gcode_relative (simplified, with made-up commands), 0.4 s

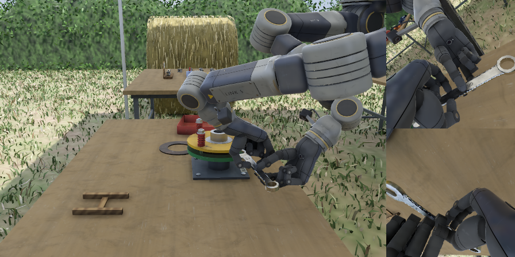R 429 99 112, 97 23 -9, -7 -8 -99, 1, tips 16 36 124, 22 52 123, 4 52 124, -10 37 59, -21 38 55. L 439 70 109, -12 -3 -99, 97 21 -12, 5, tips 16 -33 106, 18 -61 109, 7 -45 63, -10 -43 56, -22 -42 51. Base. Camera 603 805 424, -3 -96 -28, -100 3 -1

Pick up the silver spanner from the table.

T1 G91 G1 X0.0 Y0.0 Z0.0 A0.0 B0.0 C0.0 S0.5
T2 G91 G1 X0.0 Y0.0 Z0.0 A0.0 B0.0 C0.0 S11.3
T2 M100 (thumb) 0.0 7.2 1.4
T2 M100 (index) -0.7 -8.5 1.7
